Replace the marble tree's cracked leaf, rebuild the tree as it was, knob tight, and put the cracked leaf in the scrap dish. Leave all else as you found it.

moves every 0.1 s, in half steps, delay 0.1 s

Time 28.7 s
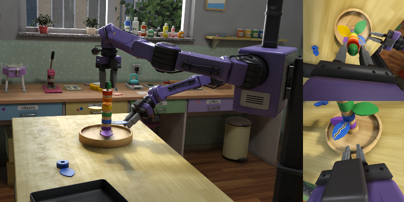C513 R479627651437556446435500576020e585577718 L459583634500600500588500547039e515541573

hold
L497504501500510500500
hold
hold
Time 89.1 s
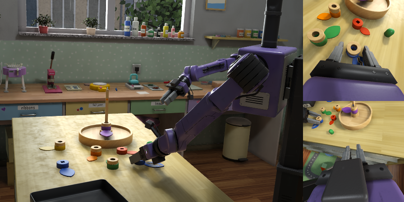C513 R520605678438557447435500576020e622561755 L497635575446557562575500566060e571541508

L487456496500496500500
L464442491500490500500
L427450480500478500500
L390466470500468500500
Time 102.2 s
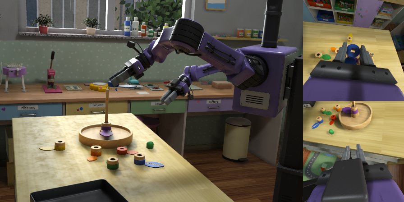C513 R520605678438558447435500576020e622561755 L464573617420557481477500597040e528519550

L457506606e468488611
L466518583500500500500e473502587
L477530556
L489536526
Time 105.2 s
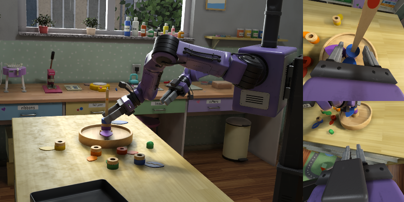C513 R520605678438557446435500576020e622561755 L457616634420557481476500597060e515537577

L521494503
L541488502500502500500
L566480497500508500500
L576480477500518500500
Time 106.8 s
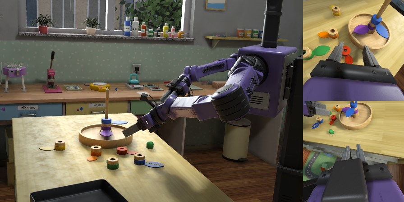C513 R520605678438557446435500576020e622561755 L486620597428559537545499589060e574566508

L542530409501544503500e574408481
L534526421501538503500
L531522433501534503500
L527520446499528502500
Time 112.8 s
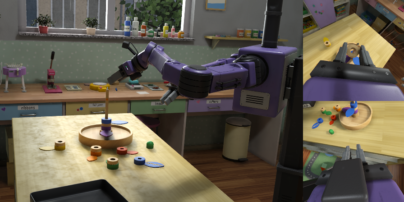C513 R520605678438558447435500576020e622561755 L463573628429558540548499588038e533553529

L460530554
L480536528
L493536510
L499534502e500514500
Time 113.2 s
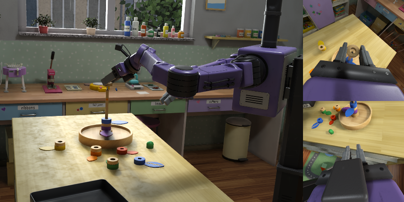C513 R520605678438557447435500576020e622561755 L458578635429558540548500588038e528555536

L500534500e501516503
L500536500
L500542500
L501564498
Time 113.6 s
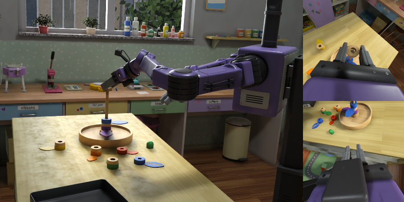C513 R520605678438558447435500576020e622561755 L457583635429558540548500588038e528557536

L501586498
L500610500
L500620500
L502610501
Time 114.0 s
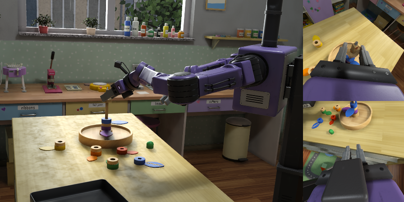C513 R520605678438558447435500576020e622561755 L457599635429558539548500588038e529561536

L503590499e501530507
L503562499
L503542499
L500522500
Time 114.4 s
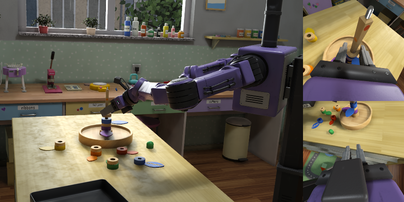C513 R520605678438558447435500576020e622561755 L458611635429558540548499588038e529565537

L500512500
hold
hold
L500502500500500500522
hold
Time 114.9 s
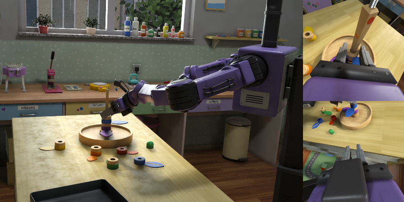C513 R520605678438557447435500576020e622561755 L458612635429558540548500588038e529565537

hold
hold
L503500499
L515496492
L529492481
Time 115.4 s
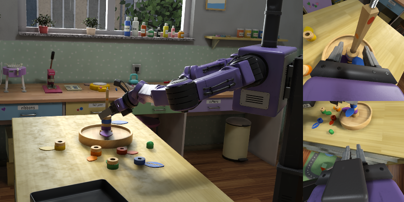C513 R520605678438557447435500576020e622561755 L458612635429558540548500588060e529565537

L548490452
L561494421
L555508389
L539522370
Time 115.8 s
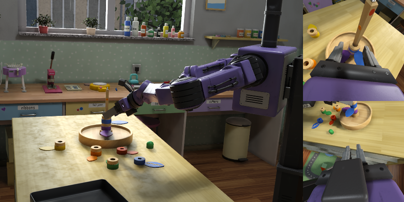C513 R520605678438557446435500576020e622561755 L465611627428558540548500588060e536560527

L523534358
L518540355
L516540354
L517538357
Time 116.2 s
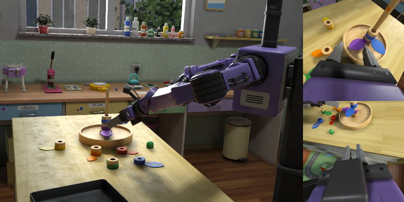C513 R520605678438557446434500576020e622561755 L469615604428557540548500588060e551551515

L514536367e580468464
L512532381e579488467
L512530390e579508472
L514532386e576510477
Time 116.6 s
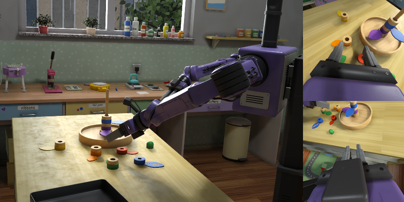C513 R520605678438557446435500576020e622561755 L472621582429558540548500588060e564548509

L515534383e571508482
L513530397
L508522424
L505514458
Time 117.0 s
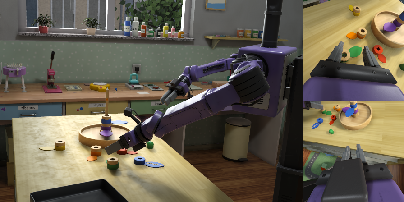C513 R520605678438557446434500576020e622561755 L474625564429558540548499588060e574548507

hold
hold
L500502500
hold
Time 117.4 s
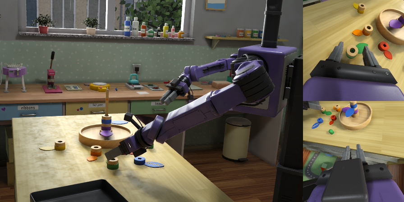C513 R520605678438557447435500576020e622561755 L474626561429558540548500588060e575548506

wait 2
L496522503
L494540504
L491552505
L492552503e501556503
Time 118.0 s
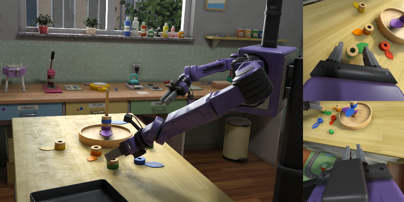C513 R520605678438557447435500576020e622561755 L473630561429558540548500588060e574552507

L496536503e504540502
L499520502e504526502
Le500502500
L502504501
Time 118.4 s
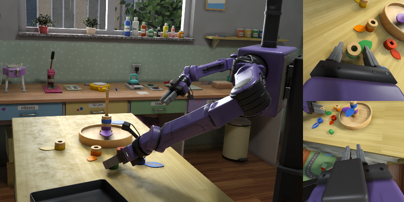C513 R520605678438558447435500576020e622561755 L472635561429558540548500588060e574558507

hold
L499502502499500502495
hold
L500502500500500500495
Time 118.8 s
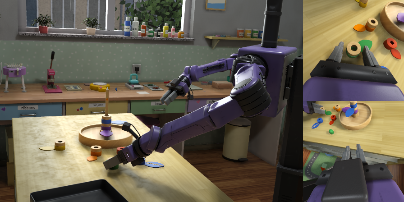C513 R520605678438558447435500576020e622561755 L473635561428558540548500588055e574558507

hold
L500504500500500500495
hold
L500502500500500500495
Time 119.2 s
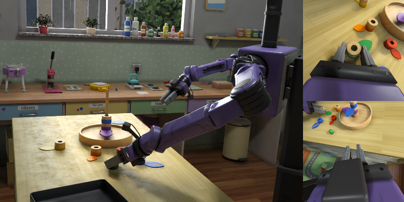C513 R520605678438557447435500576020e622561755 L473635561428558540548500588045e574558507

hold
L502502501500500500495
hold
L499502502500500500495
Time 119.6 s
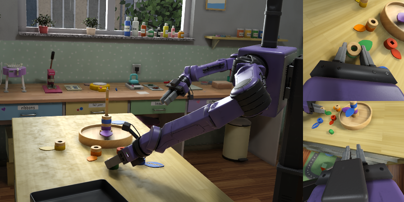C513 R520605678438557447435500576020e622561755 L473635561428558540548500588041e574558507

hold
hold
hold
L500488500
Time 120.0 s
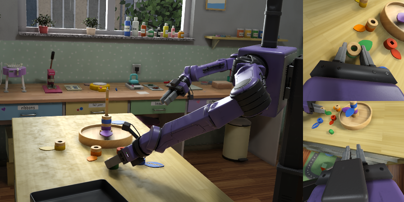C513 R520605678438557447435500576020e622561755 L472635561429558540548500588041e574558507

L500468500501500503500
L498432504505500512500
L496404509511500519500e550492493
L489390528512500521500e542502496
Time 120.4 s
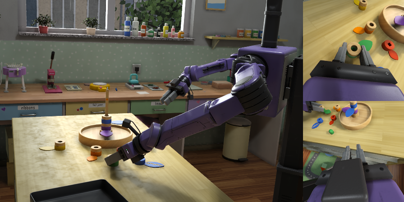C513 R520605678438558447435500576020e622561755 L472628562427555540548500588041e577555506

L482394547510500516500
L474406565
L469416576
L468422582
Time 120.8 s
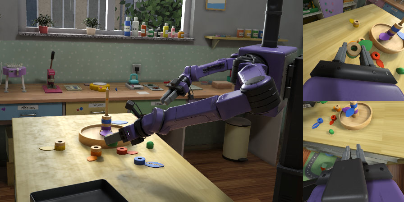C513 R520605678438557447435500576020e622561755 L469611569423547543548500588041e578555506

L468424582
L470424583
L471424582
L470424583
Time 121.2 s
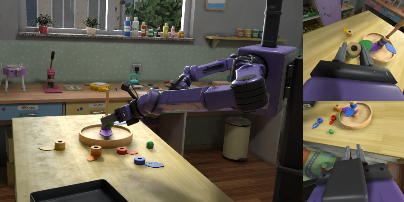C513 R520605678438557447435500576020e622561755 L464598582423547543548499588041e569555508

L468424582
L468424582
L469424581
L471424582
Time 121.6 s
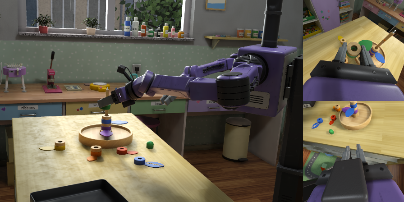C513 R520605678438558447435500576020e622561755 L459586596423547543548500588041e557553512

L473426578
L476440566
L482454549
L490476529
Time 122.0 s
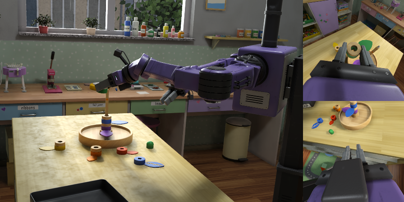C513 R520605678438558447435500576020e622561755 L455574608423547543548500588041e546550518

L496488512
hold
hold
hold
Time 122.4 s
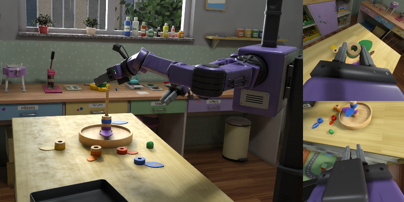C513 R520605678438557447435500576020e622561755 L454572611423547543548500588041e545550519

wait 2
L502502514498502499500
L503504530497502496500
L508504562495500493500
L512506588495500488500
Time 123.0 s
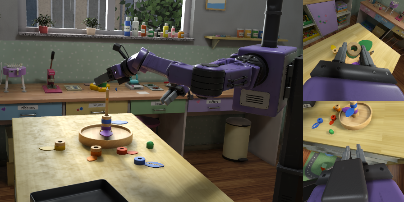C513 R520605678438558447435500576020e622561755 L454572613423548543549500587041e542549521

L516506608493500488500
L517510611492500485500
L515520588
L511532559495500491500e463498544
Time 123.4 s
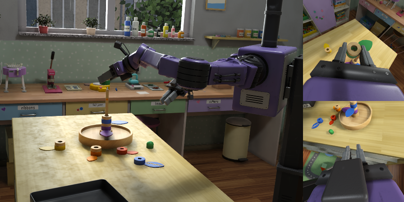C513 R520605678438558447435500576020e622561755 L456573630427555541549500587041e531545532

L506538528
L502538510
L499536502
L500538500
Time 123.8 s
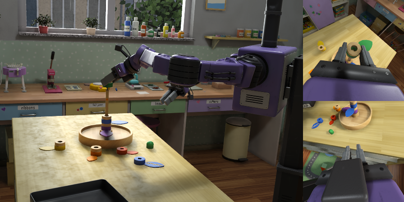C513 R520605678438558447435500576020e622561755 L457578635429558540549500587041e528546535

L502544501
L502558501
L501586498
L500612500
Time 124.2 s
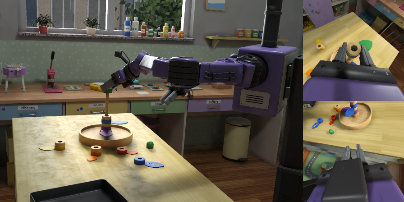C513 R520605678438557447435500576020e622561755 L457586635429558540549500587041e528548536

L501618498
L500608500
L502580501
L502554501
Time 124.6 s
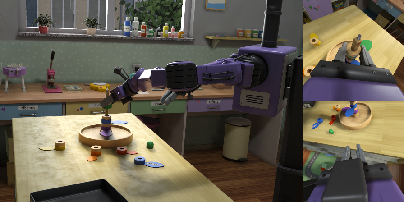C513 R520605678438558447435500576020e622561755 L457604635429558540549500587041e526552538

L503528499
hold
hold
hold
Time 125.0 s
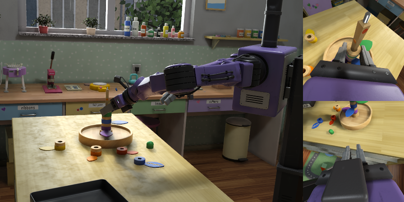C513 R520605678438557447435500576020e622561755 L457608635429558540549500587041e526553538

L500502500500500500519
hold
hold
L500502500
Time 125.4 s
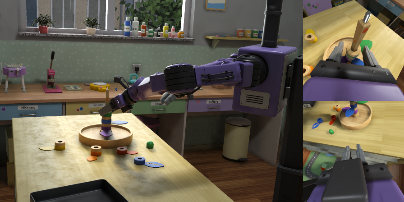C513 R520605678438557447435500576020e622561755 L457609635429558540549500587060e526553538

L503502499
L512498493
L528492485e517502475
L555482469e536504455
L573478456
